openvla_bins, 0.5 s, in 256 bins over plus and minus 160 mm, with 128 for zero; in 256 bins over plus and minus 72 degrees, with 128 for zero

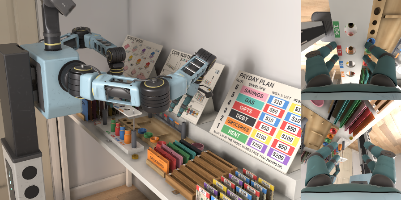R 108 31 1514, -41 81 43, -32 32 -89, 59, tips 19 -38 131, 19 38 131, -19 38 131, -19 -38 131. L -150 9 1776, 0 94 33, 85 -17 49, 62, tips 19 38 131, 19 -39 131, -19 -39 131, -19 39 131. Base. Camera 788, 0 -94 -34

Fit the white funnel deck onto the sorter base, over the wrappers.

128 128 128 128 128 128 136 128 128 128 128 128 128 128 128 128 128 128 128 128 170 143 128 128 128 106 128 128 128 128 128 128 128 128 128 128 128 128 128 128 128
